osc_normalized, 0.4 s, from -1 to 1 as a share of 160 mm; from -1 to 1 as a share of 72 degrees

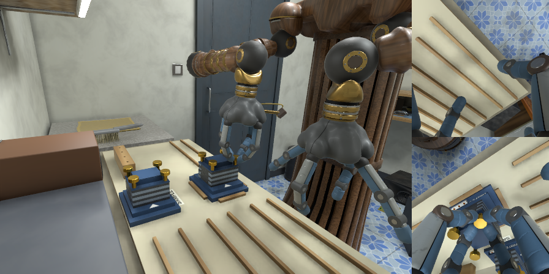R 579 144 126, 7 -6 -100, 96 29 5, 20, tips 0 -19 177, 19 0 178, 0 20 177, -20 0 178. L 531 409 115, 0 0 -100, -100 -6 0, 88, tips 0 54 179, 146 0 158, 0 -54 179, -146 0 157. Camera 951 688 391, -42 -85 -31, -90 44 2

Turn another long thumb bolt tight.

[0.002, -0.001, 0.000, 0.041, -0.038, -0.596, 0.95, 0.000, 0.000, 0.000, 0.000, 0.000, 0.000, 0.000, 0.000, 0.000, 0.000, 0.000, 0.000, 0.000, 0.000, 0.000, 0.000, 0.000, 0.000, 0.10, 0.000, 0.000, 0.000, 0.000, 0.000, 0.000, 0.000, 0.000, 0.000, 0.000, 0.000, 0.000]
